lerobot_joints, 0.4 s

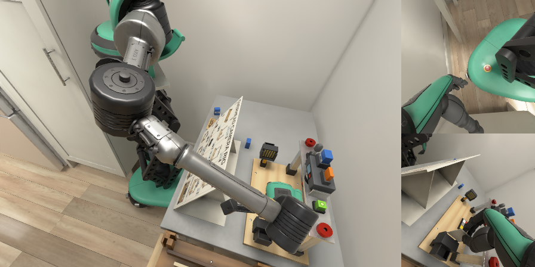R joints 102 118 -119 70 -46 70 63, 185 -674 999, 18 -14 -97, 62 78 1, 0, tips 15 39 124, 24 52 125, 6 52 125, -10 43 56, -22 42 51. L joints 0 8 -3 20 31 -27 -38, 70 270 516, -64 5 -76, -74 23 64, 96, tips 15 12 123, 21 -106 124, 4 -106 125, -13 -107 122, -28 -104 102. Torso joints 411. Base. Camera -77 -771 1484, 28 64 -72, 92 -38 3
{"right_j1.pos": 101.7, "right_j2.pos": 117.6, "right_j3.pos": -118.8, "right_j4.pos": 69.7, "right_j5.pos": -46.4, "right_j6.pos": 69.9, "right_j7.pos": 62.6, "right_grip.pos": 0, "right_thumb_x.pos": 15.5, "right_thumb_y.pos": 39.1, "right_thumb_z.pos": 123.7, "right_index_x.pos": 23.8, "right_index_y.pos": 52.3, "right_index_z.pos": 125.1, "right_middle_x.pos": 6.4, "right_middle_y.pos": 52.1, "right_middle_z.pos": 125.3, "right_ring_x.pos": -10.3, "right_ring_y.pos": 43.0, "right_ring_z.pos": 55.8, "right_little_x.pos": -21.8, "right_little_y.pos": 41.5, "right_little_z.pos": 50.9, "left_j1.pos": -0.2, "left_j2.pos": 7.9, "left_j3.pos": -3.1, "left_j4.pos": 20.4, "left_j5.pos": 31.4, "left_j6.pos": -26.6, "left_j7.pos": -38.3, "left_grip.pos": 100, "left_thumb_x.pos": 15.1, "left_thumb_y.pos": 12.1, "left_thumb_z.pos": 123.1, "left_index_x.pos": 21.1, "left_index_y.pos": -105.7, "left_index_z.pos": 124.2, "left_middle_x.pos": 4.0, "left_middle_y.pos": -106.2, "left_middle_z.pos": 125.3, "left_ring_x.pos": -12.5, "left_ring_y.pos": -106.9, "left_ring_z.pos": 121.6, "left_little_x.pos": -28.2, "left_little_y.pos": -104.4, "left_little_z.pos": 102.2, "t1.pos": 410.7, "forward.pos": 0.0, "left.pos": 0.0, "turn_left.pos": 0.0}

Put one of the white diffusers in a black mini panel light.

{"right_j1.pos": 103.6, "right_j2.pos": 115.6, "right_j3.pos": -122.7, "right_j4.pos": 66.1, "right_j5.pos": -44.2, "right_j6.pos": 69.9, "right_j7.pos": 60.1, "right_grip.pos": 0, "right_thumb_x.pos": 16.9, "right_thumb_y.pos": 53.0, "right_thumb_z.pos": 118.6, "right_index_x.pos": 21.5, "right_index_y.pos": 45.0, "right_index_z.pos": 122.3, "right_middle_x.pos": 5.5, "right_middle_y.pos": 44.0, "right_middle_z.pos": 121.1, "right_ring_x.pos": -10.1, "right_ring_y.pos": 42.5, "right_ring_z.pos": 55.8, "right_little_x.pos": -21.2, "right_little_y.pos": 41.1, "right_little_z.pos": 51.8, "left_j1.pos": -0.2, "left_j2.pos": 7.9, "left_j3.pos": -3.1, "left_j4.pos": 20.4, "left_j5.pos": 31.4, "left_j6.pos": -26.6, "left_j7.pos": -38.2, "left_grip.pos": 100, "left_thumb_x.pos": 15.0, "left_thumb_y.pos": 12.0, "left_thumb_z.pos": 123.1, "left_index_x.pos": 21.1, "left_index_y.pos": -105.6, "left_index_z.pos": 124.2, "left_middle_x.pos": 3.9, "left_middle_y.pos": -106.2, "left_middle_z.pos": 125.3, "left_ring_x.pos": -12.6, "left_ring_y.pos": -106.9, "left_ring_z.pos": 121.5, "left_little_x.pos": -28.2, "left_little_y.pos": -104.4, "left_little_z.pos": 102.2, "t1.pos": 410.7, "forward.pos": 0.0, "left.pos": 0.0, "turn_left.pos": 0.0}
